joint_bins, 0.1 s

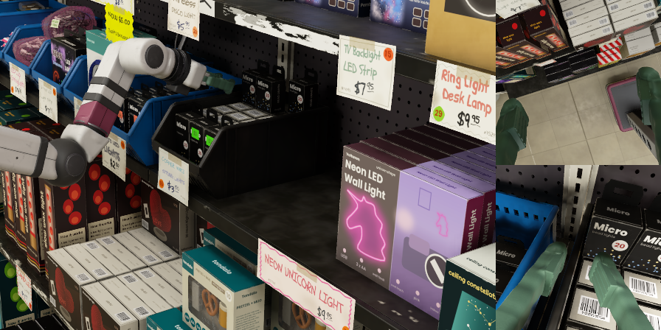R joints 60 3 84 1 -74 -164, 704 -139 170, 91 15 -40, 12 -99 -10, 24. L joints 45 118 119 -57 92 35, 289 284 258, 43 -4 -90, -7 -100 1, 100. Torso joints 916. Camera -185 -1490 612, 54 76 -36, 82 -57 2

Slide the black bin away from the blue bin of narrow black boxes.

129 128 125 129 128 128 61 127 130 128 129 126 127 255 128
